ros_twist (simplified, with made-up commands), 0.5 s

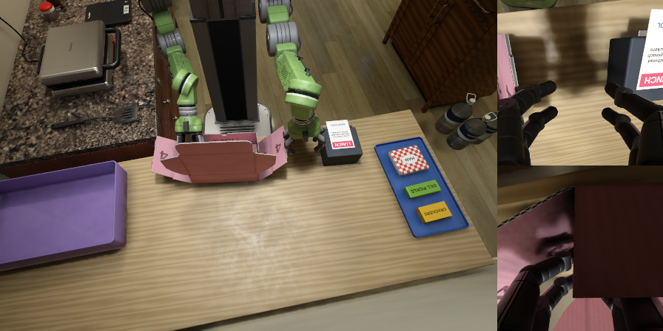R 537 -114 47, 75 -2 -66, 3 100 -1, 0, tips 19 -5 146, 18 7 147, -18 6 145, -18 -6 146. L 543 270 111, 0 15 -99, 1 99 15, 58, tips 18 37 146, 18 -37 146, -18 -37 147, -18 37 147. Base. Camera 987 109 897, -43 -3 -90, 3 100 -4

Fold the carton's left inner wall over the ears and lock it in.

right_twist: {linear: {x: 0.000, y: -0.001, z: 0.000}, angular: {x: 0.00, y: 0.00, z: 0.00}}
right_gripper: {position: 0.000}
right_thumb: {thumb_x: 0.000, thumb_y: 0.000, thumb_z: 0.000}
right_index: {index_x: 0.000, index_y: 0.000, index_z: 0.000}
right_middle: {middle_x: 0.000, middle_y: 0.000, middle_z: 0.000}
right_ring: {ring_x: 0.000, ring_y: 0.000, ring_z: 0.000}
left_twist: {linear: {x: -0.001, y: -0.124, z: 0.063}, angular: {x: 0.27, y: 0.00, z: 0.00}}
left_gripper: {position: 0.058}
left_thumb: {thumb_x: 0.000, thumb_y: 0.000, thumb_z: 0.000}
left_index: {index_x: 0.000, index_y: 0.000, index_z: 0.000}
left_middle: {middle_x: 0.000, middle_y: 0.001, middle_z: -0.002}
left_ring: {ring_x: 0.000, ring_y: 0.000, ring_z: 0.000}
cmd_vel: {linear: {x: 0.000, y: 0.000}, angular: {z: 0.000}}
